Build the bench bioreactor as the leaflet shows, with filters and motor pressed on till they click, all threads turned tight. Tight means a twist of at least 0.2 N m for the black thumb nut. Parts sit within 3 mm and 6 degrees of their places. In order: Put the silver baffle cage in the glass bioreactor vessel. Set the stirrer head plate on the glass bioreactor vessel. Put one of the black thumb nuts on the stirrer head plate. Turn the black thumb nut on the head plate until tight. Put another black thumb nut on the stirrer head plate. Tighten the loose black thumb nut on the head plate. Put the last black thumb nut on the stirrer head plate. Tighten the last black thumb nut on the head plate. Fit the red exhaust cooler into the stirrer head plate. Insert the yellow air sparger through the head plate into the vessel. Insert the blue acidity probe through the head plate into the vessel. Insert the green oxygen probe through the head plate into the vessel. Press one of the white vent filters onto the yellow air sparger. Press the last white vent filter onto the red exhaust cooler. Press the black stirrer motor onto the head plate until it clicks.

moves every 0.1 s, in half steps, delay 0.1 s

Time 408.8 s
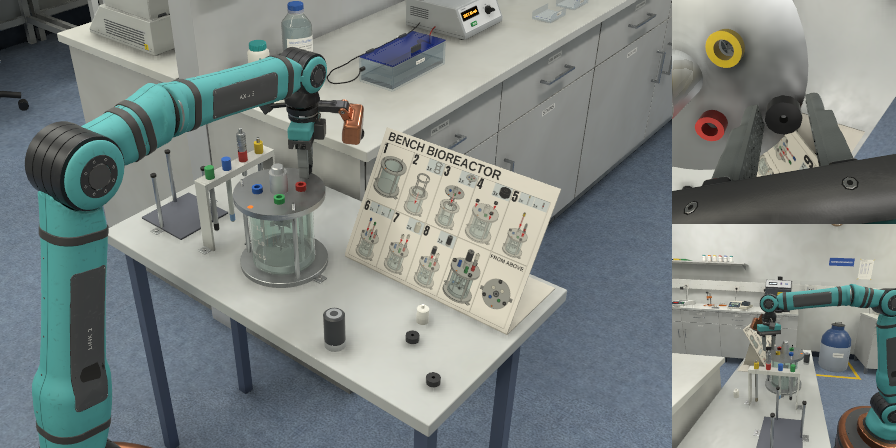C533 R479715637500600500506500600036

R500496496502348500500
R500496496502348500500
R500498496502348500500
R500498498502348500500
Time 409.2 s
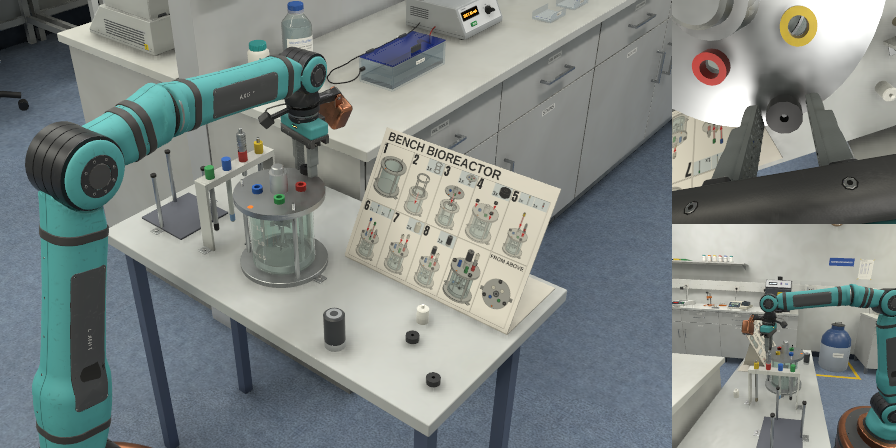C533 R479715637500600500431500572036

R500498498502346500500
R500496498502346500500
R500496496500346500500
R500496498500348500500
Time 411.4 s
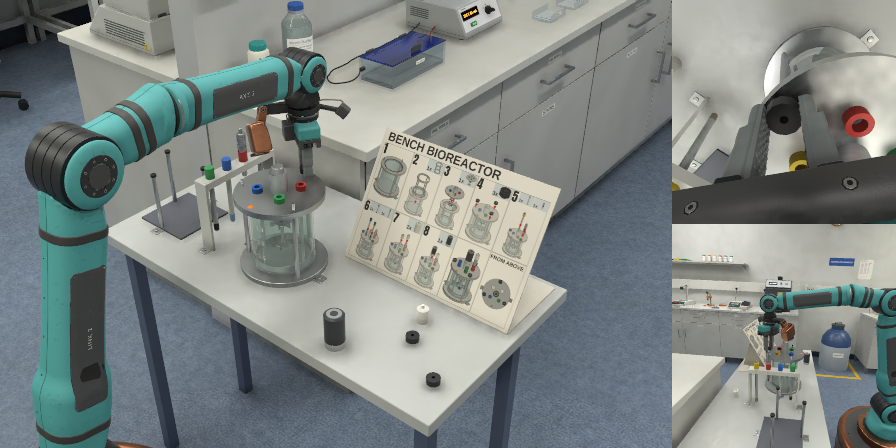C533 R479715637500600500519500402025

R500498498500646500500
R500498498500650500500
R500498498500652500500
R500498498500654500500
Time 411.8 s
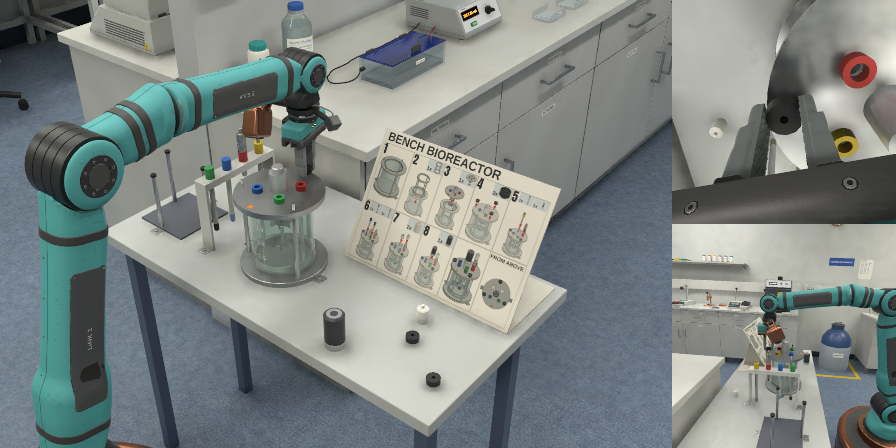C533 R479715637500600500444500417025

R500498498500654500500
R500498498500654500500
R500498498500652500500
R500498498500652500500
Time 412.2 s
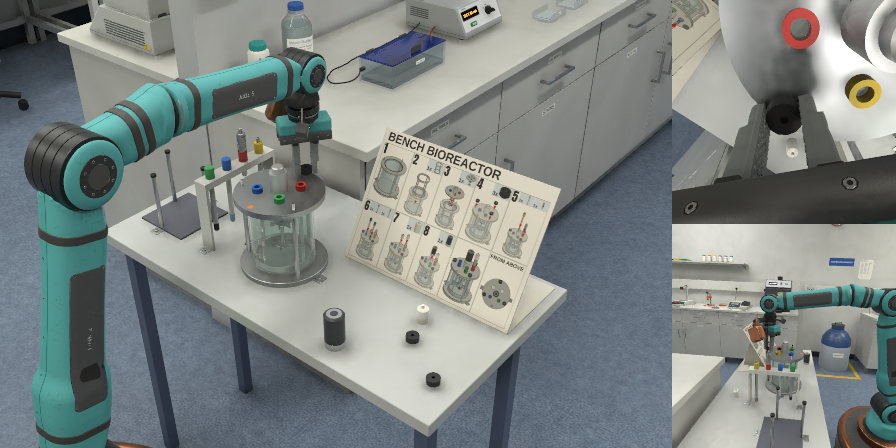C533 R479715637500600500401500486025

R500498498500652500500
R500498498500654500500
R500498498500654500500
R500498498500654500500
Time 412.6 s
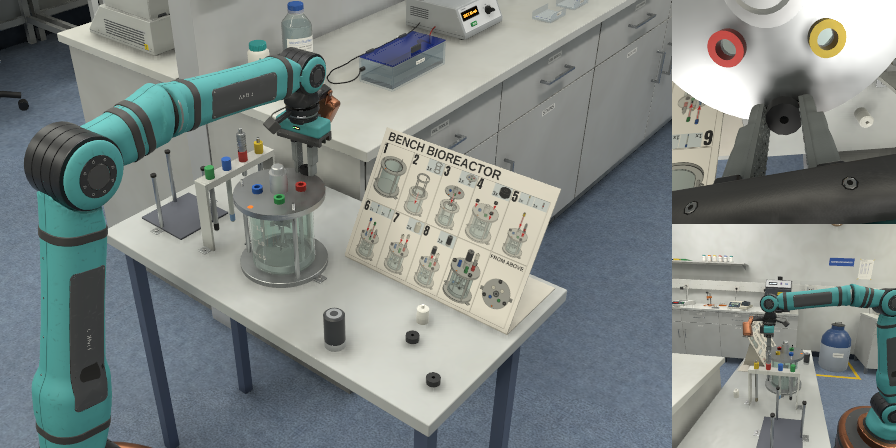C533 R479715637500600500423500564025

R502498498500652500500
R502498498500652500500
R502498498500652500500
R502498498500654500500
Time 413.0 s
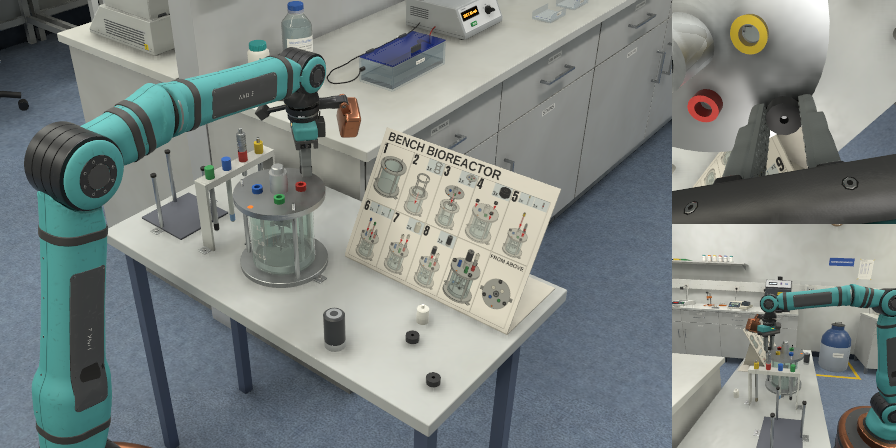C533 R479715637500600500495500600025

R502498498500654500500
R502498498500654500500
R502498498500652500500
R502498498500652500500
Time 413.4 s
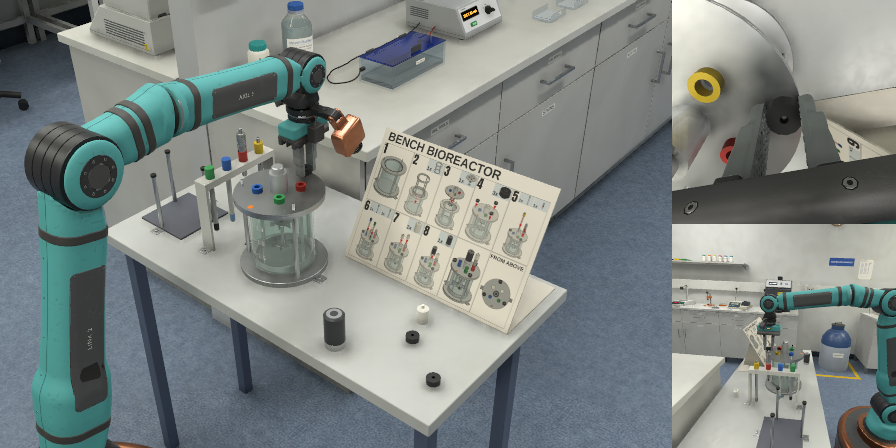C533 R479715637500600500571500571025

R502498496500652500500
R502498496500652500500
R500498496500646500510
R500498496500608500500
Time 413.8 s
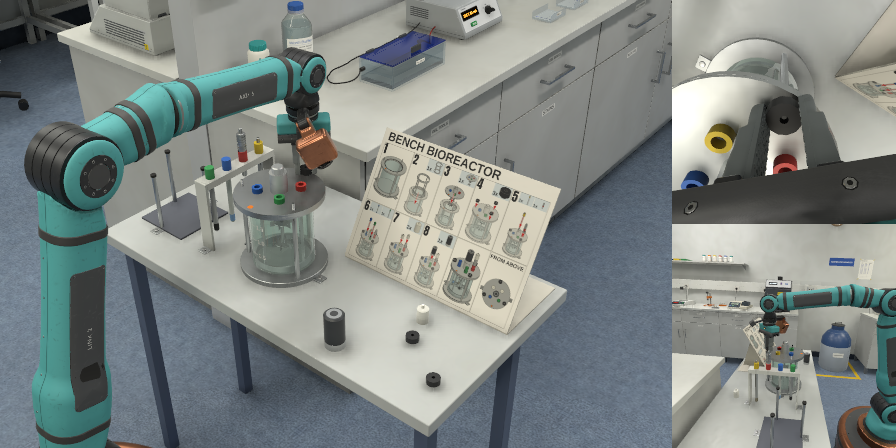C533 R479715637500600500600500496025

hold
hold
R500496498500498500500
R500496498500456500500
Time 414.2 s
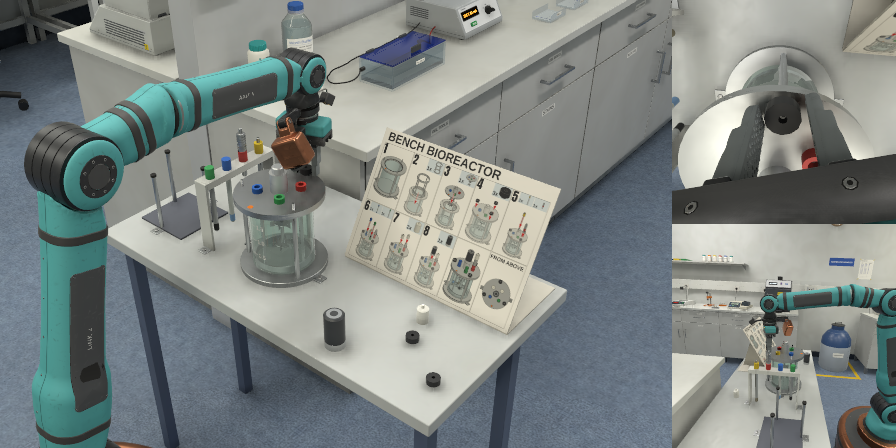C533 R479715637500600500592500460035

R500496498500408500500
R500498498500372500500
R500498498500354500500
R500498498500350500500
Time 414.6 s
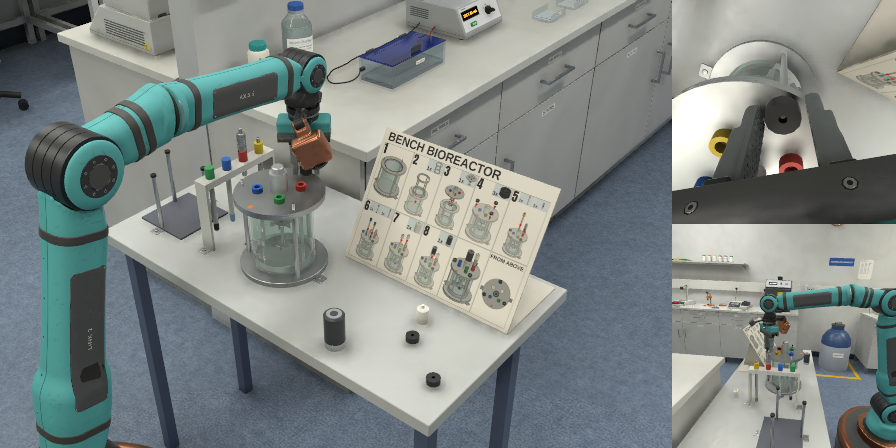C533 R479715637500600500600500505035

R498496496502348500500
R498496496502348500500
R498496496502346500500
R500498498502346498500
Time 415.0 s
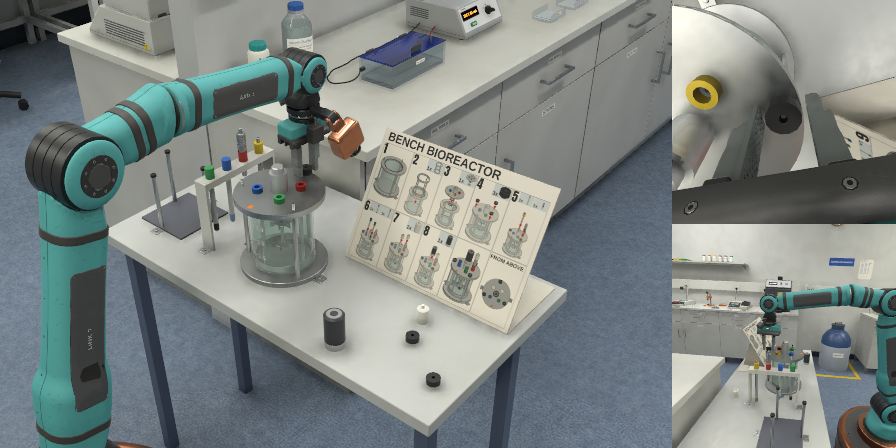C533 R479715637499600500564500577035

R500498498502346498500
R500498498502348498500
R500496496500348500500
R500496496500348500500
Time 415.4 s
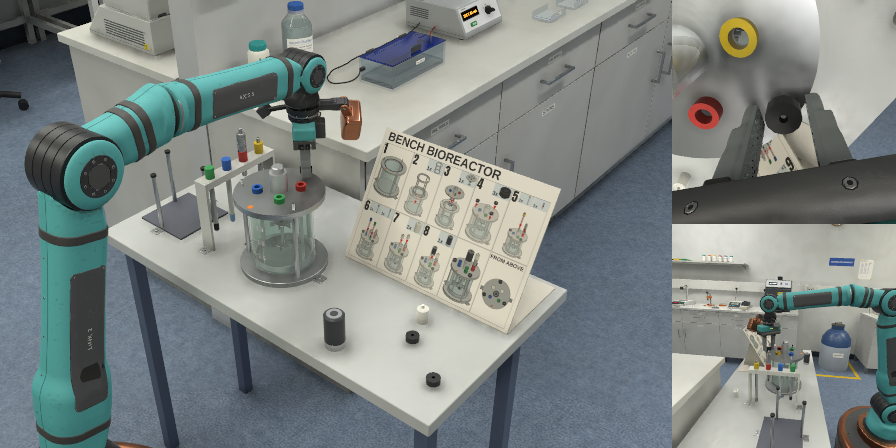C533 R479715637500600500485500599035

R500496498500348500500
R500498498502348500500
R500498498502348500500
R500498496502346500500
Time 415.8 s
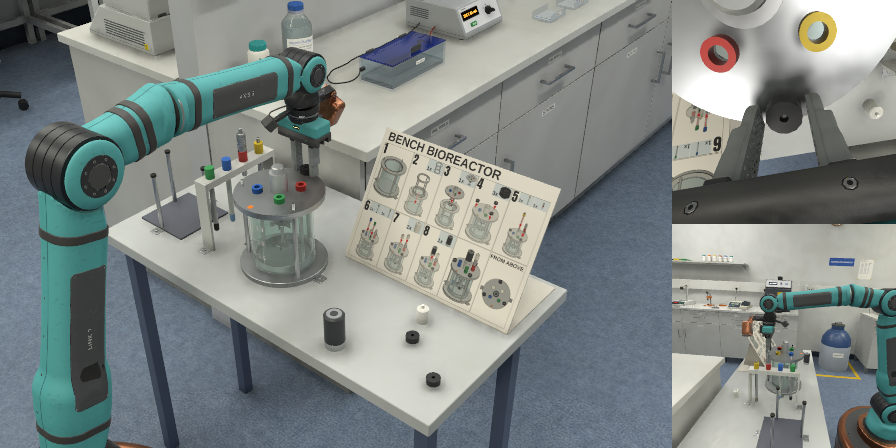C533 R479715637500600500417500556035

R500496496500346500500
R500496498500346500500
R500498498500348500500
R500498498500348500500
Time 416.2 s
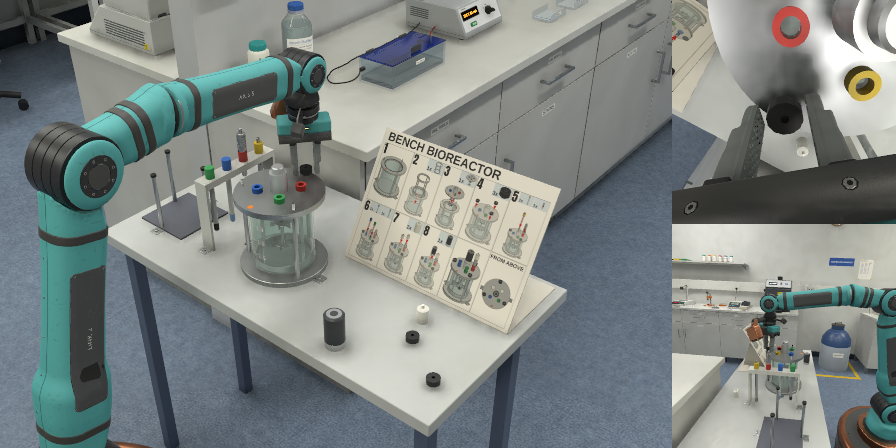C533 R479715637500600500403500476035

R500498498500348500500
R498496498500348500500
R498496498500348500500
R500498496500346500500
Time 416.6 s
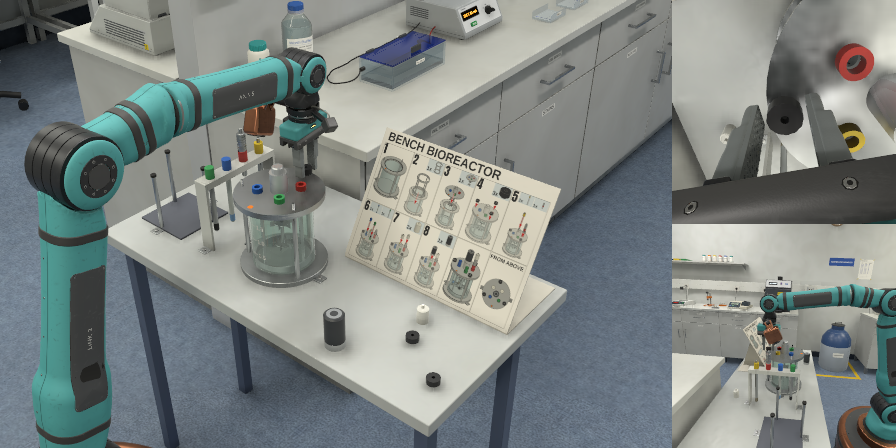C533 R479715637500600500452500412035

R500498496500354500500
R500498496500392500500
hold
hold
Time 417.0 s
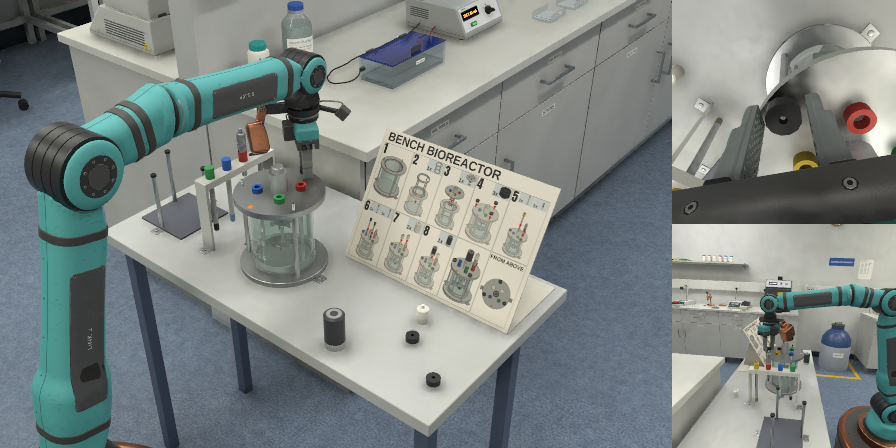C533 R479715637500600500523500403035

R500496498500494500465
hold
hold
hold
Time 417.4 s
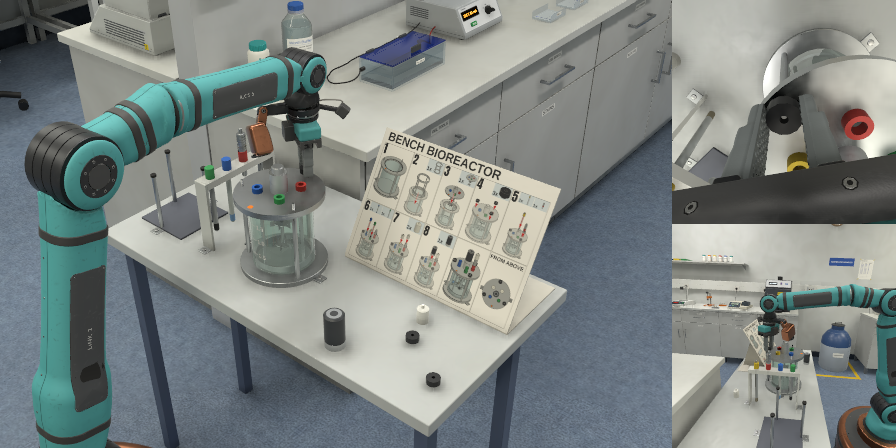C533 R479715637500600500528500404026

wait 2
R500498498500546500500
R500498498500592500500
R500498498500632500500
R500498498500646500500
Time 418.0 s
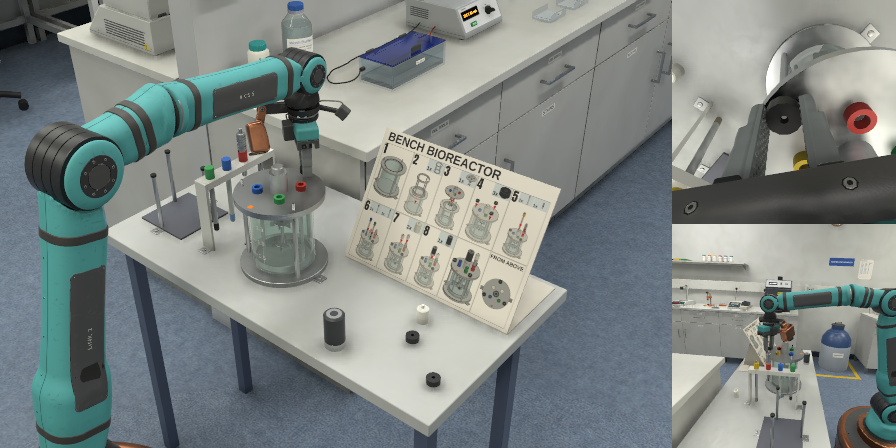C533 R479715637500600500510500401026

R500498498500650500500
R500498498500652500500
R500498498500654500500
R500498498500654502500
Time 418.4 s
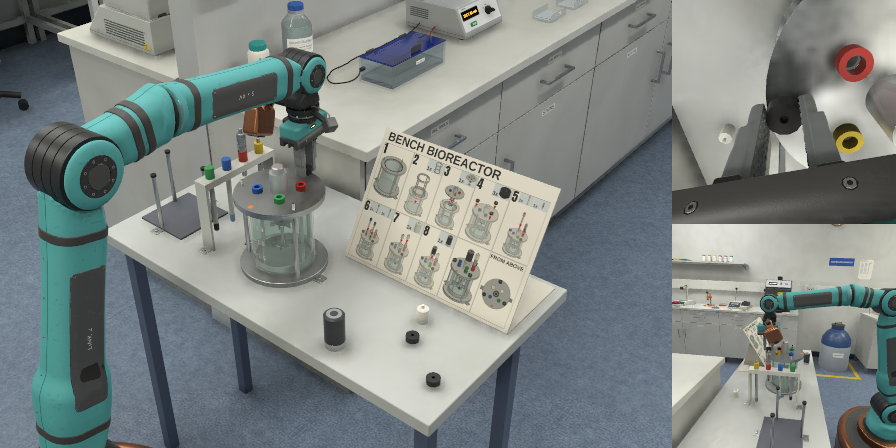C533 R479715637500600500436500423026

R500498498500654502500
R500498498500652502500
R500498498500652500500
R500498498500652500500
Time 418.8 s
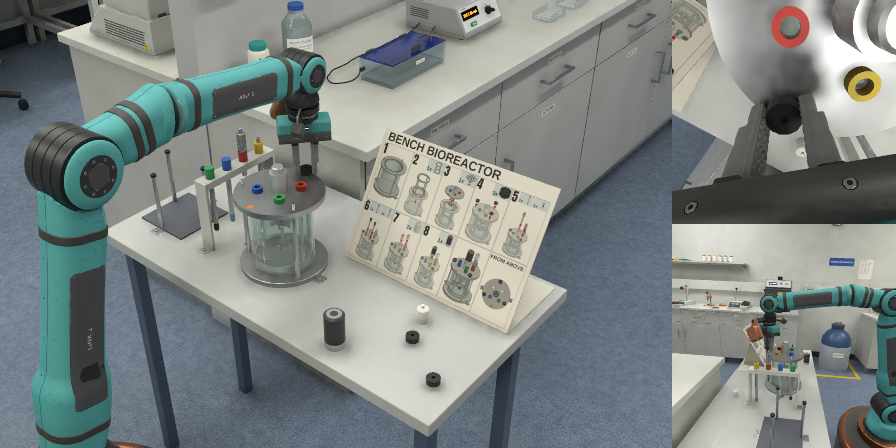C533 R479715637500600500400500496026

R500498498500654500500
R500498498500654500500
R500498498500654500500
R500498498500652500500
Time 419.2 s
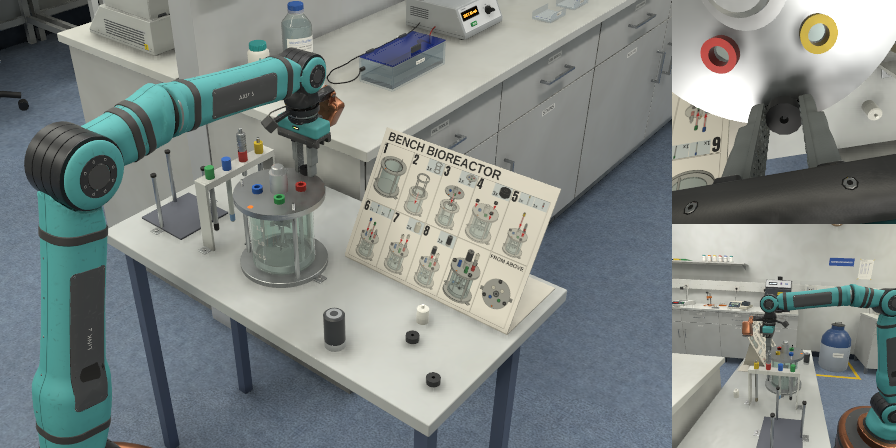C533 R479715637500600500430500571026

R500498498500652500500
R500498498500652500500
R500498498500654500500
R500498498500654500500
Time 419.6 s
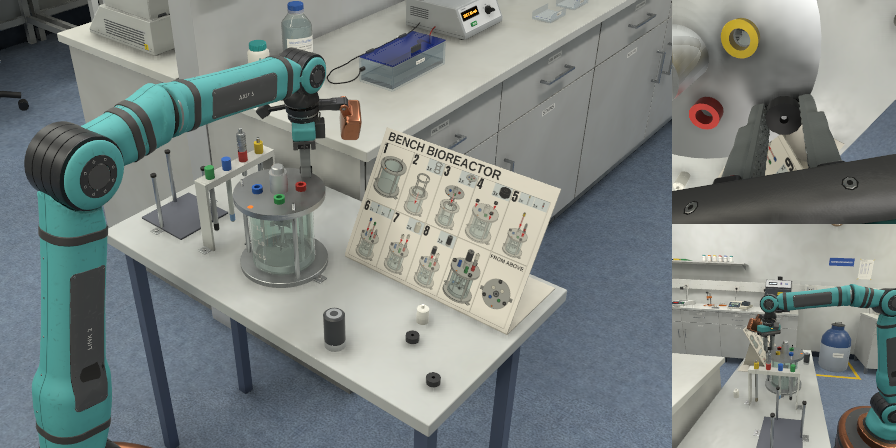C533 R479715637500600500505500600026

R500498498500654500500
R500498498500652500500
R500498496500652500500
R500498496500652500500
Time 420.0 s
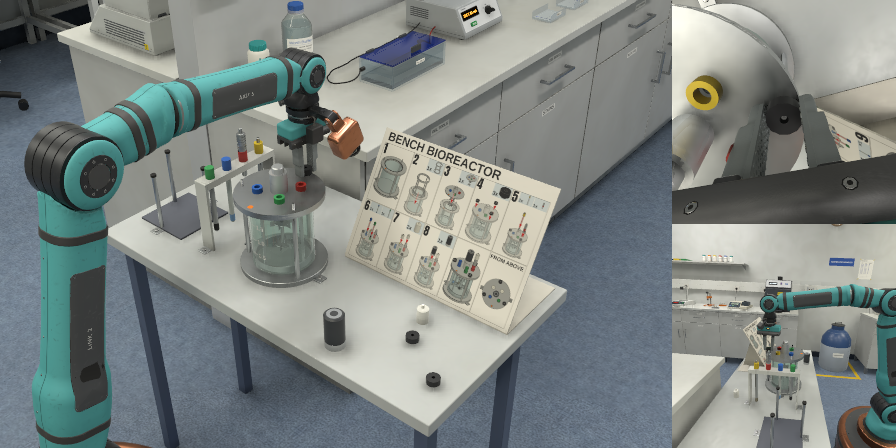C533 R479715637500600500578500563026

R500498496500652500500
R500498496500646502510
R500498496500608502500
hold
